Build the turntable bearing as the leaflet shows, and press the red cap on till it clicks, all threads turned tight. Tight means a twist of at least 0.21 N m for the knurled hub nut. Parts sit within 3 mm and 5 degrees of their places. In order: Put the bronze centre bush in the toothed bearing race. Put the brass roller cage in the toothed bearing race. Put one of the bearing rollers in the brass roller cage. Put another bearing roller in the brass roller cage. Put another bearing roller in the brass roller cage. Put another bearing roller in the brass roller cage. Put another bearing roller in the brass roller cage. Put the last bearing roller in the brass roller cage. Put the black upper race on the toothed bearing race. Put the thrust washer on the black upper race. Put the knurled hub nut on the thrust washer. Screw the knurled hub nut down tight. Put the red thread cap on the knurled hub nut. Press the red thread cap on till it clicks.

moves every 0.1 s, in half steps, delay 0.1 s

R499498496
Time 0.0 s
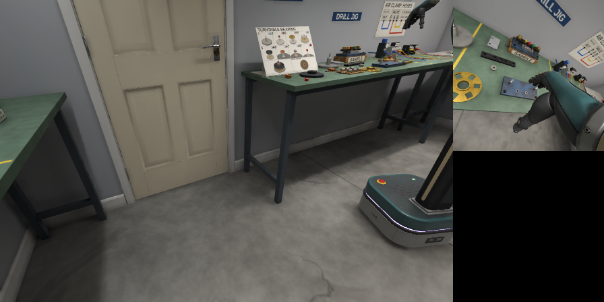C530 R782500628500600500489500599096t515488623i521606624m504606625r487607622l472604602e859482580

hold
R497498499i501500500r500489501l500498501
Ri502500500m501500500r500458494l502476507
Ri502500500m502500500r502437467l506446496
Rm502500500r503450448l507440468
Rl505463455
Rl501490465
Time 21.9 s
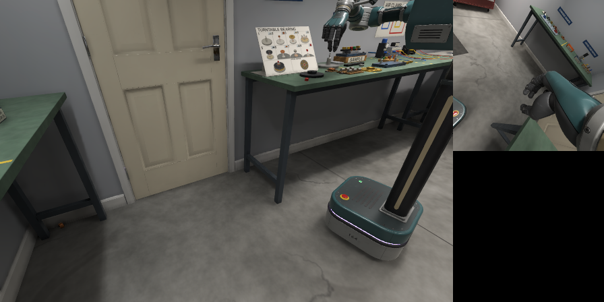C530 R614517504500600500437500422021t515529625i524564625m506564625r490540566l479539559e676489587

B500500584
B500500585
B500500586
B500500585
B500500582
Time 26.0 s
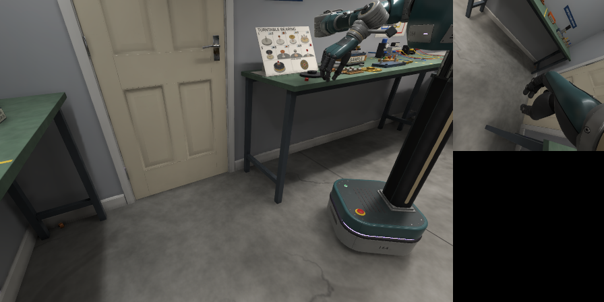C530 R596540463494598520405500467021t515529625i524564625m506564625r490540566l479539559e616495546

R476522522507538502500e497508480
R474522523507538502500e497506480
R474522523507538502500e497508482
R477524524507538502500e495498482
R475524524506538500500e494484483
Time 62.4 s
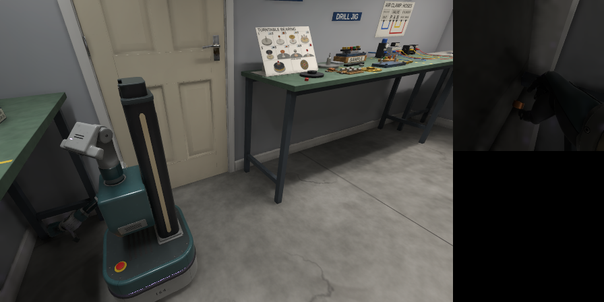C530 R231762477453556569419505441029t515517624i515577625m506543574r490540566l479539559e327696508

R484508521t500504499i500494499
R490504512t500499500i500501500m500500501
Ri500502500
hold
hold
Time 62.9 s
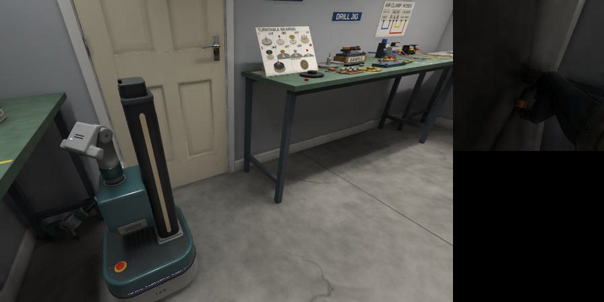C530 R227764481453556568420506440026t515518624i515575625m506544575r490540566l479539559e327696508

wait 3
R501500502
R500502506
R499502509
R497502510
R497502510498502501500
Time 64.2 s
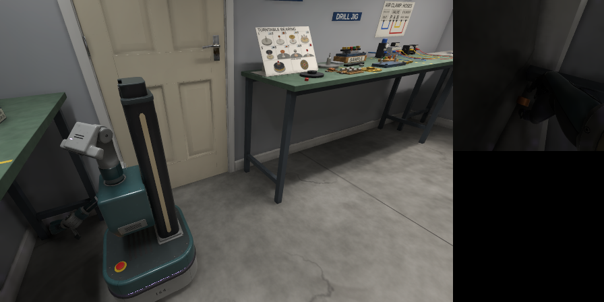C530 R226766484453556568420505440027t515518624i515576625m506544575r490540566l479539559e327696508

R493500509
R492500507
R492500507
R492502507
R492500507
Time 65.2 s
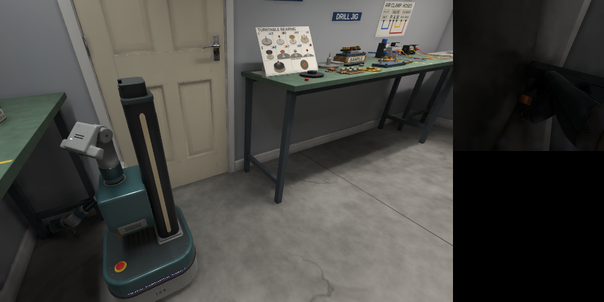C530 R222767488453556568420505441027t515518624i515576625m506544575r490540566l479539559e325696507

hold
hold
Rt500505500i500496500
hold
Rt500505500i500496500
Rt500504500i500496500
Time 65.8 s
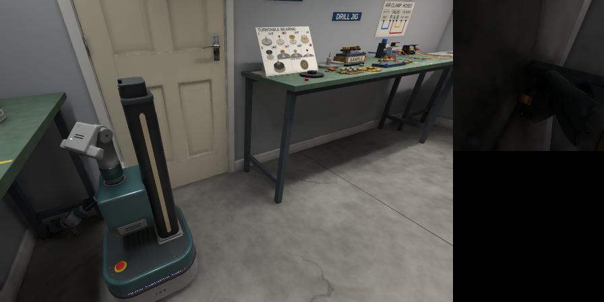C530 R222767488453556568420505440023t515521624i515574625m506543575r490540566l479539559e325696506

Rt500504500i500496500
Rt500504500i500496500
Rt500504500i500496500
Rt500504500i500496500
Rt500504500i500496500
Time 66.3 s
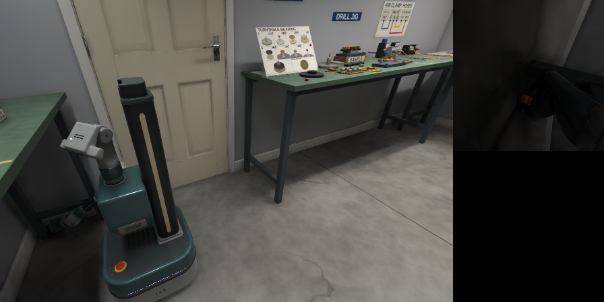C530 R222767488453556568420505440014t515527624i516568625m506543575r490540566l479539559e325696506

Rt500504500i500496500
Rt500504500i500496500
Rt500504500i500496500
Rt500504500i500495500
Rt499504500i500495500
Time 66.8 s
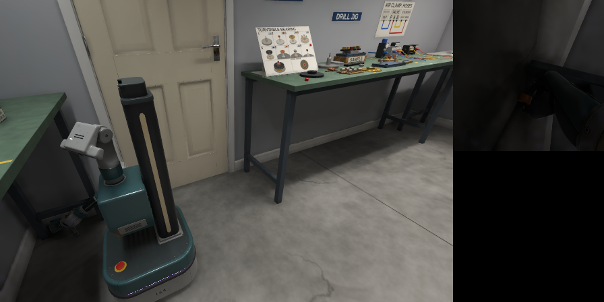C530 R222767488453556568420505441005t516533624i516562625m506543575r490540566l479539559e325696506

Rt499504500i500495500
Rt500504499i500496499m500500499
Rt501509497i501492497m500500497r500501498l500500498
Rt501511496i502490496r500500497
Rm500500497r500500497l501500497
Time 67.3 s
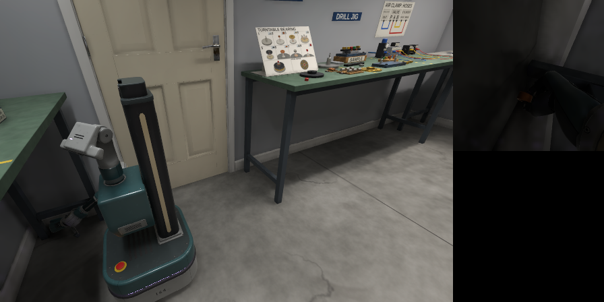C530 R222767488453556568420505440000t515537624i516556625m506544573r490540565l479539559e325696506

Rt501508497m500500497r500500497
Rt500505499i500496499m500500497r500500497l501501498
Rt500501500i499500500m500500497r500500497l500500498
Rm500500497r500500497l500500498
Ri500499500m500500497r500501498l500501498
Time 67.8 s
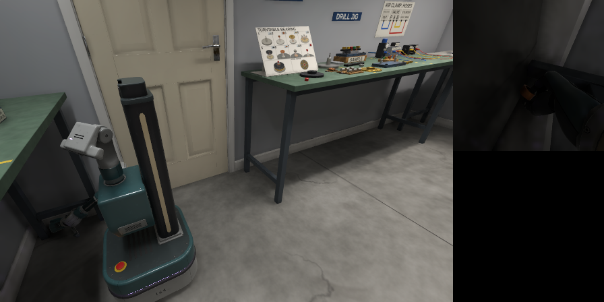C530 R222767488453556568420505440000t515541623i517553624m506544569r490540561l479540555e325696506

hold
Rr500502499
Ri500498499
Rt500503499
hold
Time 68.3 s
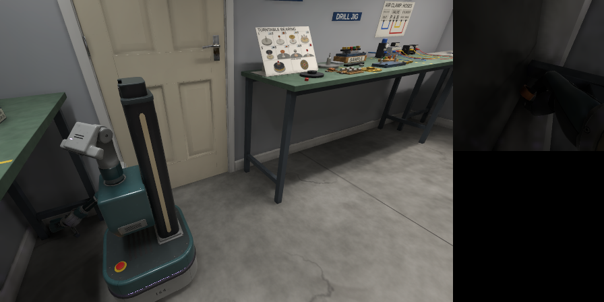C530 R222767488453556568420505440000t515541623i517553624m506544566r490542558l479541553e325696506

hold
R509496490
R518494480
R524492474
R526490473e504498505
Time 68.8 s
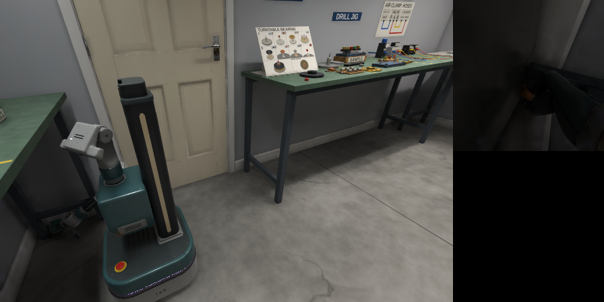C530 R224767486453556568420505440000t515541623i517553624m506544566r490542558l479541553e326696507

R525490471e504498505
R525492471t501504499i501497499
R527494470t501505499i501496499m500501499l500500499
R527492470t501506498i501494498m500501498r499501499
R529488470t501507498i501493498m500501498r499501498l500501498
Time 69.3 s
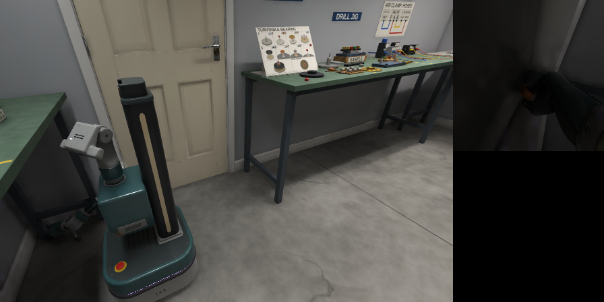C530 R231765478453556568420505440000t515541623i517553624m506544565r490542558l479541553e328696508

R535484468497500499500t501508497i501492497m500500498
R540482464
R543476460495498498500t501506498i501494498
R548468456490498497500t500505499i500496499
R552460457488498496500t500504499
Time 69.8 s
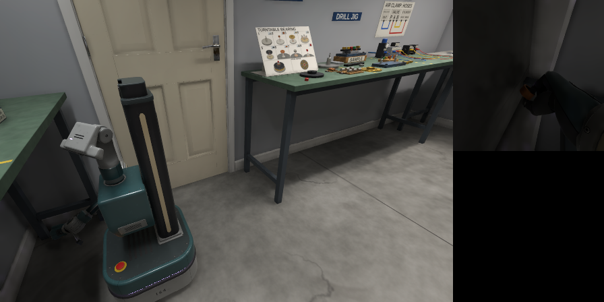C530 R240761469453559566420504440000t515541623i517552624m506545563r490543556l478542551e331696510

R556458455487498494500t500503499i500497499m500500501l500500501e507480523
R557456457487498494500i500498499m500500502r500499501l501499501
R550462462487498494500t500502500i500499500m500499503r500499503l501499502
R540470470490498495500t500501500m500499504r500499503l501499503
R521482483i500499500m500499504r500499503
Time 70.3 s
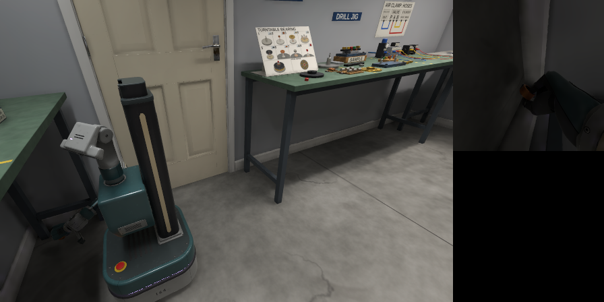C530 R254751458455568557422501438000t515541624i516554625m506544566r490542558l479541553e333692515

R508492493m500500503r500499503l500499503
Ri500499500m500500503r500499503
Rt500501500l500499502
Rm500500502r500500502 B499501499
Ri500499500l501500501 B493505491
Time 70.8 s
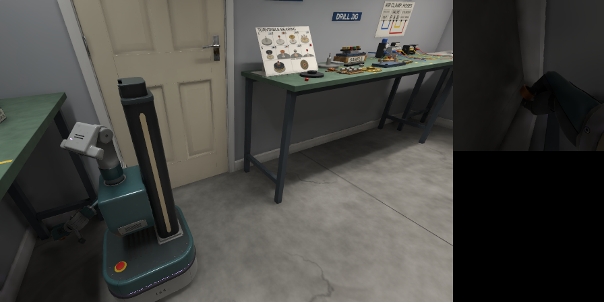C530 R256750457455569557422500437000t515540624i516554625m506543571r490541563l478539557e333692515

Rm500500501l501500501 B482513477
Rm500500501 B469523460
B459532446
Rr500500501 B454537438
B452538435
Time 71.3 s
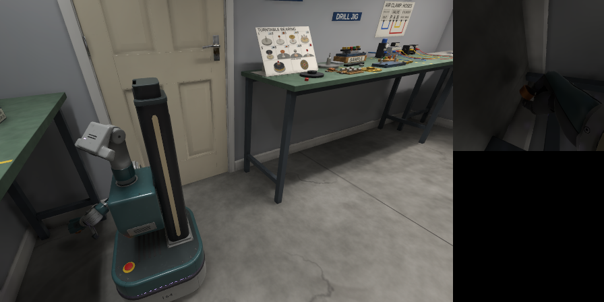C530 R277750470462569562415501447000t515540624i516554626m506543572r490541564l479539558e356692519

B455536439
B461531447
R500500500 B470524460
B482514475
B492505488
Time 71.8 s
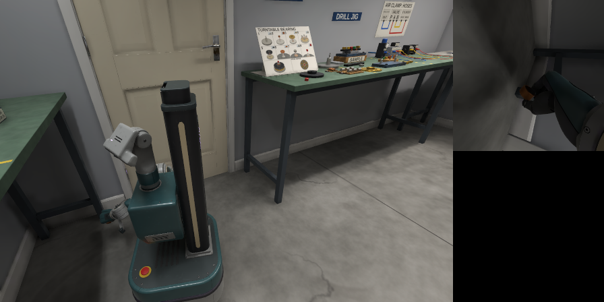C530 R313750485474569568407500464000t515540624i516554626m506543572r490541564l479539558e402692518

B490503487
B476507474
B459514455
B448519442
B442521435
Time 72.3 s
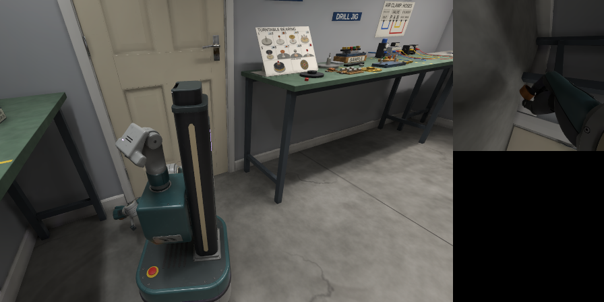C530 R332750494481569570404501473000t515540624i516554626m506544572r490541564l479539558e422692518

B442521435
B447520440
B456516450
B469511465
B485505482
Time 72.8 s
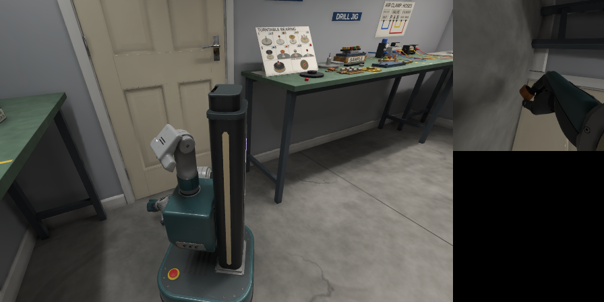C530 R379750507496569572400500494000t515540624i516554626m506544572r490541564l479539558e474692511

B492501490
B485500482
B468500465
B451501448
B441502438
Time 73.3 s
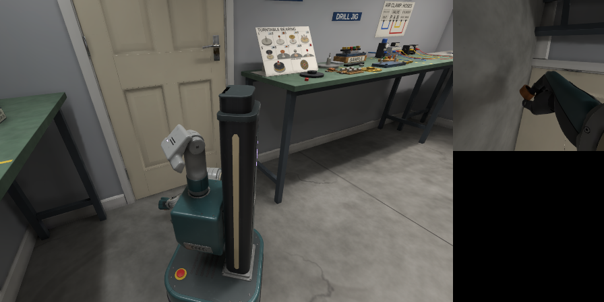C530 R398750512502569572400501502000t515540624i516554626m506544572r490541564l479539558e491692508

B437502433
B439503435
B446502443
B458502455
B474501471
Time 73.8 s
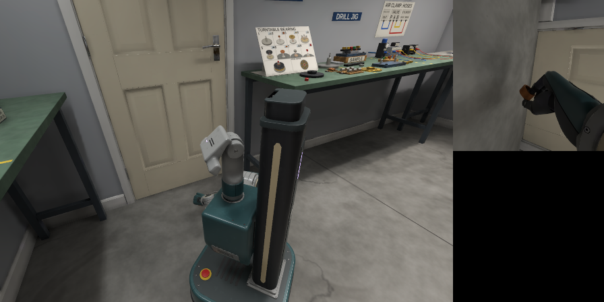C530 R455750519517569570403500524000t515540624i516554626m506544572r490541564l479539558e545692494

hold
hold
hold
hold
hold
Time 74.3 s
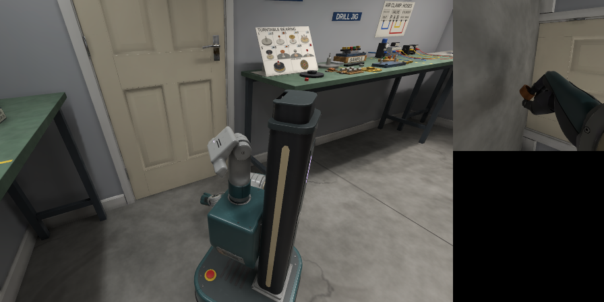C530 R462750519520569569404500527000t515540624i516554626m506544572r490541564l479539558e555692490

B500500500
hold
R495496498
R487494494498500501500
R479492489496498501500e485502506
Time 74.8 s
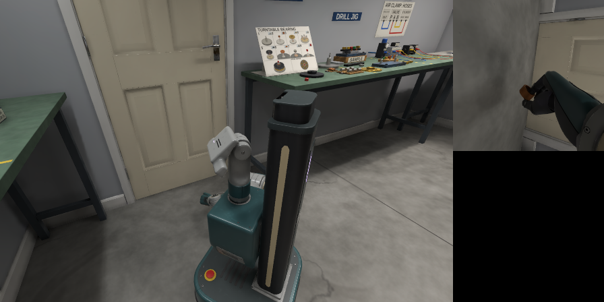C530 R462750519520569569404501527000t515540624i516554626m506544572r490541564l479539558e555692490

R471490485494498502500e478500510
R465486481494498502500e471500513
R457482476493496503500e466502513
R449478472491496504500e461502515
R443474468488496502500e453500516
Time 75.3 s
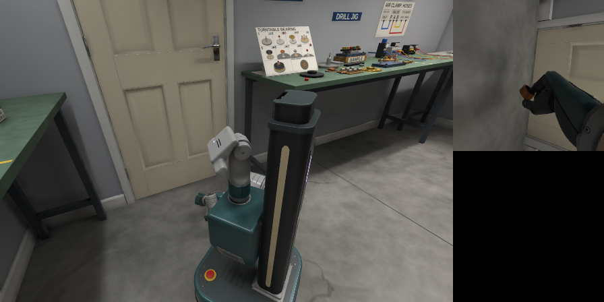C530 R453747514517573566403500525000t515540624i516554626m506544572r490541564l479539558e549693492

R438468461486494503500e447496518
R434462456484492504500e444492521
R433458453484492504500e440488523
R434452450482492505500e436480524
R435446448481492505500e435474525
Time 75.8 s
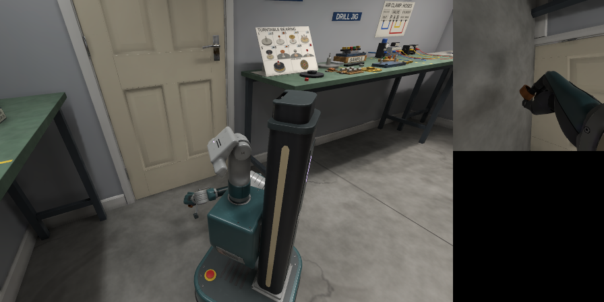C530 R436739503512581557402501519000t515540624i516554626m506544572r490541564l479539558e535692497

R438442442480490503500e435466527
R441438439478490504500e437460526
R447434439478490504500e441454525
R456434440477490502500e445446525
R464432439475490503500e452440525
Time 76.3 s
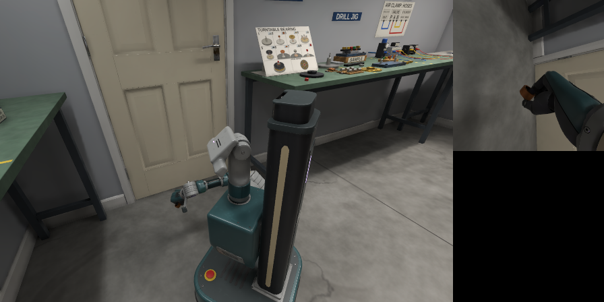C530 R421724488505591542401500511000t515540624i516554626m506544572r490541564l479539558e518683503

R470430439475490503500e458434524
R478432442475490503500e465434520
R486434446477490502500e473430519
R494438449477492500500e480434516
R500442455478492500500e489432515
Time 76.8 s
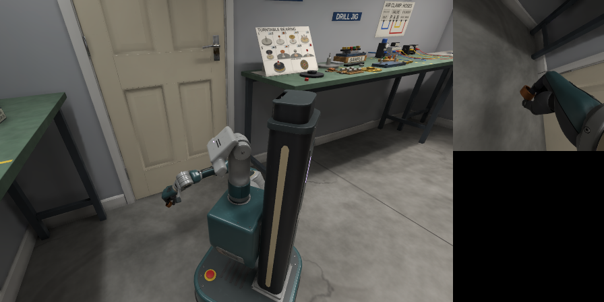C530 R415707472500597523400500502000t515540624i516554626m506544572r490541564l479539558e508666509

R504446460481494501500e496440512
R508450465481496501500e502444510
R509456469483496500500e505450509
R512462474487496499500e507452508
R513468478489498500500e511462507
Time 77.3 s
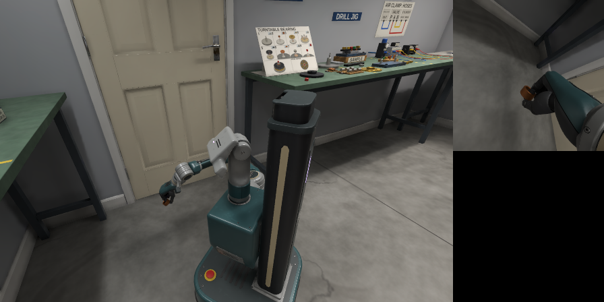C530 R416695463500600507400500497000t515540624i516554626m506544572r490541564l479539558e507651512

R511474483489498500500e507472502
R508480488e507478502
R505486492496500500500e508484503
R504492494
hold
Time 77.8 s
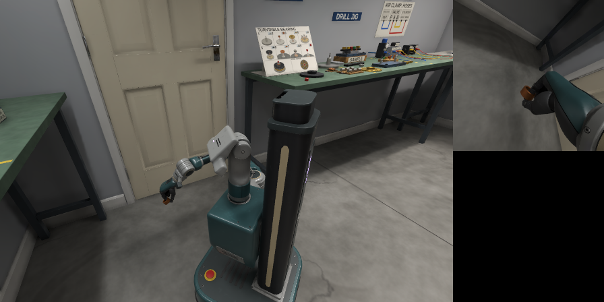C530 R419690459500600500400500497000t515540624i516554626m506544572r490541564l479539558e508644512

R502498499
hold
hold
hold
R499494498
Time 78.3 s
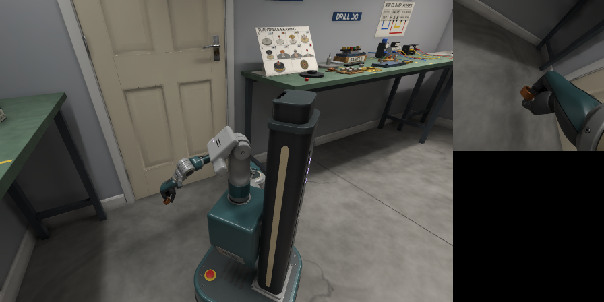C530 R419690459500600500400500497000t515540624i516554626m506544572r490541564l479539558e508643513

R499488498e500490500
R500482500e503480501
R500474500e502474499
R500468500e503470501
R499462498e502464499
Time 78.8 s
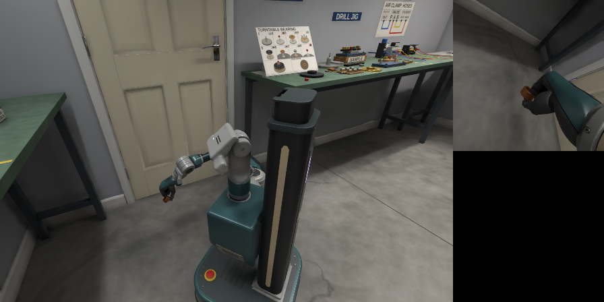C530 R419685459500600500400500497000t515540624i516554626m506544572r490541564l479539558e508640513

R499458498e502460499
R501450497e502454499
R502444499e502448499
R500440500e503448501
R500444500e502452499
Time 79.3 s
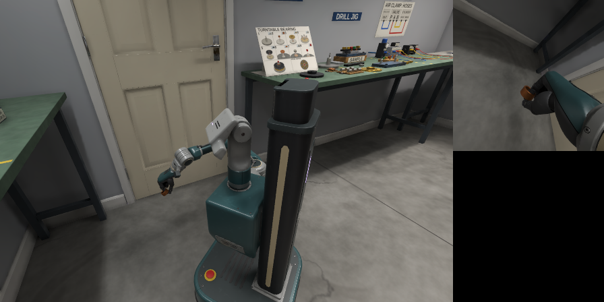C530 R419673459500600500400500497000t515540624i516554626m506544572r490541564l479539558e508629513

R499452498e502454499
R501454497e502454499
R499450498e502452499
R501448497e503452501
R499450498e503452501
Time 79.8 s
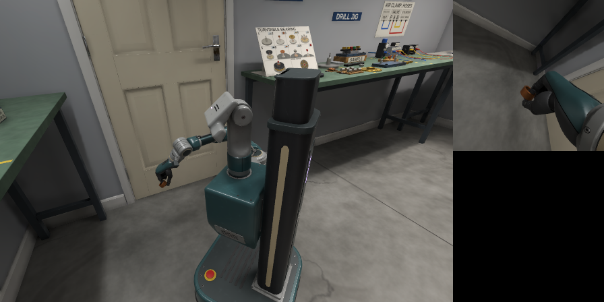C530 R419660459500600500400500497000t515540624i516554626m506544572r490541564l479539558e508616513

R502452499e502452499
R500452500e503452501
R501456497e502458499
R499460498e502462499
R499456498e502458499
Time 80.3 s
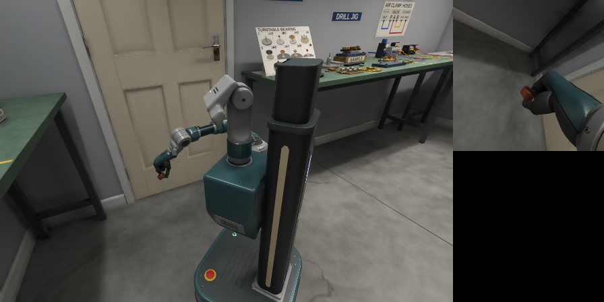C530 R419649459500600500400500497000t515540624i516554626m506544572r490541564l479539558e508604513

R500450500e503452501
R501454497e502456499
R501458497e503460501
R501460497e503462501
R500464500e502464499
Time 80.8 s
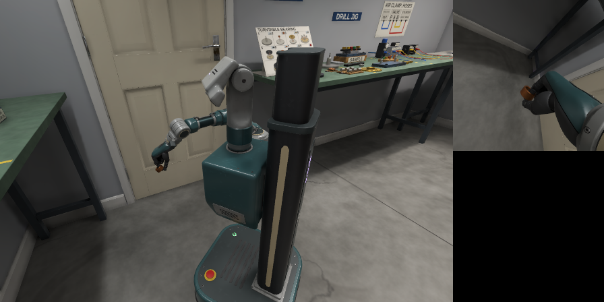C530 R419637459500600500400500497000t515540624i516554626m506544572r490541564l479539558e508591513

R500460500e502460499
R499454498e503456501
R501448497e503452501
R501456497e503458501
R501464497e502464499
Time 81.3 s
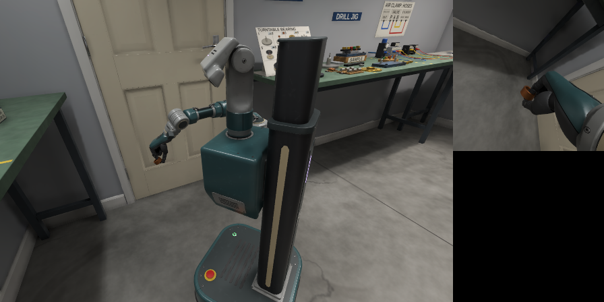C530 R419627459500600500400500497000t515540624i516554626m506544572r490541564l479539558e508582513

R501462497e502464499
R499454498e503456501
R499448498e503452501
R499450498e503452501
R501450497e503452501
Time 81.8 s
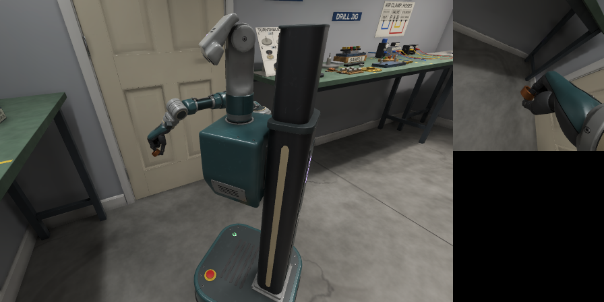C530 R419616459500600500400500497000t515540624i516554626m506544572r490541564l479539558e508572512

R502456499e502456499
R502454499e504458500
R501454497e503456501
R501458497e502458499
R499458498e502458499
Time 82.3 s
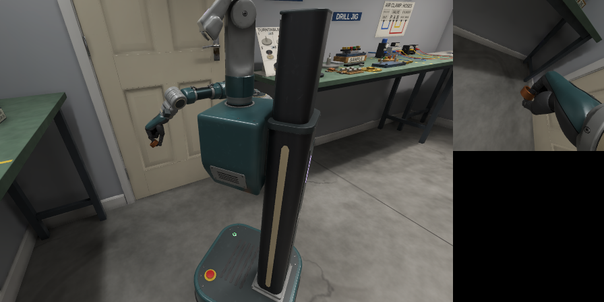C530 R419604459500600500400500497000t515540624i516554626m506544572r490541564l479539558e508560513

R499454498e503456501
R499452498e503454501
R501458497e502456499
R501464497e504460500
R501472497e505468502
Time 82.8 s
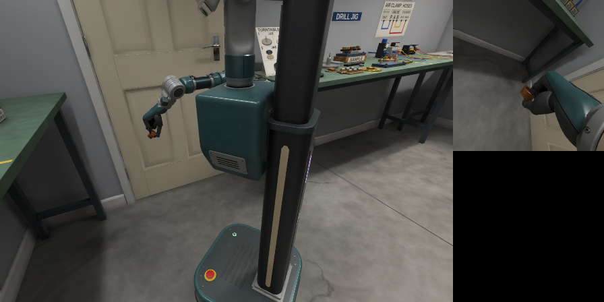C530 R419594459500600500400500497000t515540624i516554626m506544572r490541564l479539558e508549512

R501478497e503478501
R502486499e502490499
R500490500500500500500e505494502
hold
hold
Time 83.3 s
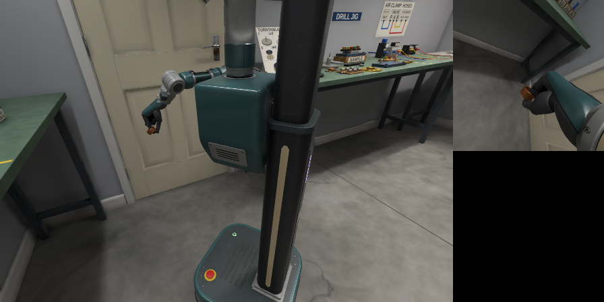C530 R419590459500600500400500497000t515540624i516554626m506544572r490541564l479539558e508543513

hold
hold
hold
R500494496e503498501
R500486496e500490500
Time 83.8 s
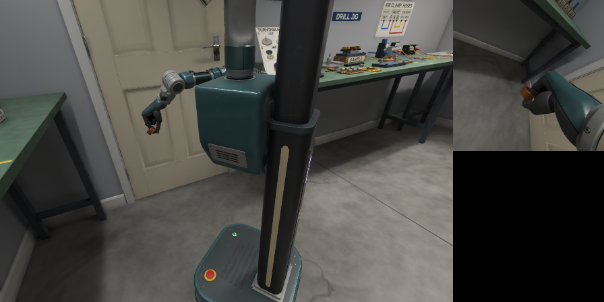C530 R419590459500600500400500497000t515540624i516554626m506544572r490541564l479539558e508543513

R501474497e502476499
R501466497e503466501
R501456497e502460499
R501448497e503458501
R499448498e503458501
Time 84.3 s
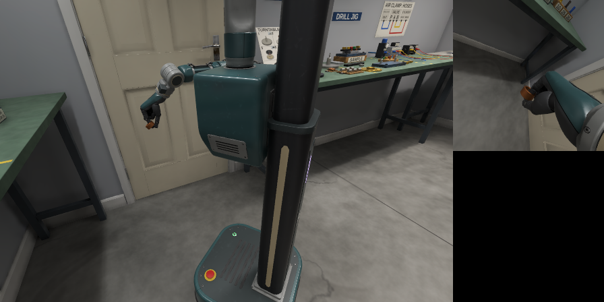C530 R419582459500600500400500497000t515540624i516554626m506544572r490541564l479539558e508537513

R499456498e503462501
R501462497e502462499
R501458497e502456499
R501454497e502454499
R501448497e502452499
